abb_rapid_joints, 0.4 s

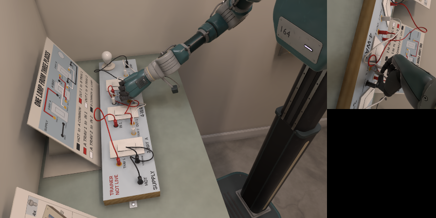R joints -22 42 -8 104 -17 -29 -3, 448 -376 68, 45 -64 -62, 80 59 -3, 1, tips 18 34 106, 19 55 108, 7 45 63, -10 43 56, -22 42 51. Torso joints 899. Base. Camera 609 394 787, -28 -63 -72, -92 39 1
MoveAbsJ [-21.7,41.8,-7.8,104.4,-17.2,-28.6,-2.6], vmax, fine, tool0;
g_MoveTo 0.7;
Set_thumb [18.2,34.4,106.1];
Set_index [18.6,55.3,108.4];
Set_middle [6.7,44.9,63.4];
Set_ring [-10.2,42.9,55.8];
Set_little [-22.1,41.7,50.9];
Set_torso [898.8];
Set_base [0.0,0.0,0.0];

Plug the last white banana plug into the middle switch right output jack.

MoveAbsJ [-21.2,41.2,-8.1,103.7,-17.7,-28.2,-2.7], vmax, fine, tool0;
g_MoveTo 0.0;
Set_thumb [18.0,37.5,104.2];
Set_index [19.6,50.2,105.3];
Set_middle [6.7,45.0,63.5];
Set_ring [-10.4,43.3,56.2];
Set_little [-21.8,41.7,51.0];
Set_base [-0.1,0.0,0.0];
